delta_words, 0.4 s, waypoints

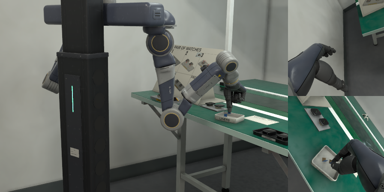R 358 362 1458, 0 100 0, 53 0 85, 0, tips 15 40 124, 17 51 125, 6 45 65, -10 42 58, -22 41 53. L -278 271 1997, 0 100 0, -58 0 -81, 96, tips 15 12 123, 21 -106 124, 4 -106 125, -13 -107 122, -28 -104 102. Base. Camera 411, 0 21 98, 100 0 0

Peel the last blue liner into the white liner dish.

R right 2 down 18 near 4 tipaway 0t501508498i501493497m500500501r500499501l500500500 L down 1 away 1 tipaway 0 B500501500
